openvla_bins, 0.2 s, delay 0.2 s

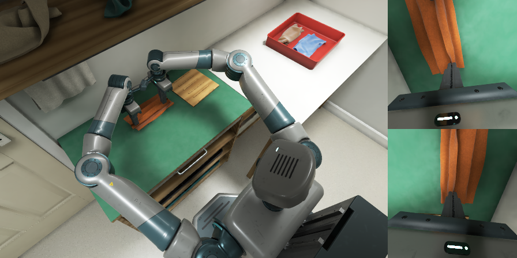R -157 -148 1113, 0 52 85, -67 -64 39, 3. L -283 -35 1043, 0 52 85, 67 63 -39, 2. Base. Camera 903, 0 -52 -85

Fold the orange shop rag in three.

126 127 131 128 128 128 11 126 127 131 128 128 128 6 128 128 128
